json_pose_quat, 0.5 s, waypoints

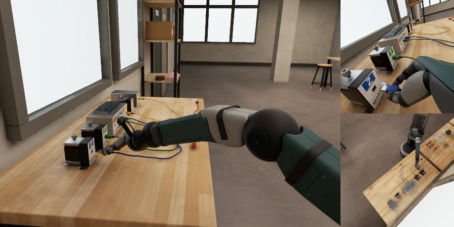R 790 442 48, 25 79 -56, 94 -35 -7, 5, tips 16 33 124, 16 60 125, 7 45 64. Base. Camera -72 439 439, 93 -23 -29, -24 -97 1
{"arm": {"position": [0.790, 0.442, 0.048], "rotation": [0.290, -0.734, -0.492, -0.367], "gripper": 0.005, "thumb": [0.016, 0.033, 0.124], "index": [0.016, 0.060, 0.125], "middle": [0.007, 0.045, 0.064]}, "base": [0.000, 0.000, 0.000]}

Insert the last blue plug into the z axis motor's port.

{"arm": {"position": [0.795, 0.456, 0.047], "rotation": [0.289, -0.730, -0.499, -0.367], "gripper": 0.000, "thumb": [0.017, 0.039, 0.122], "index": [0.017, 0.054, 0.123], "middle": [0.007, 0.045, 0.063]}}
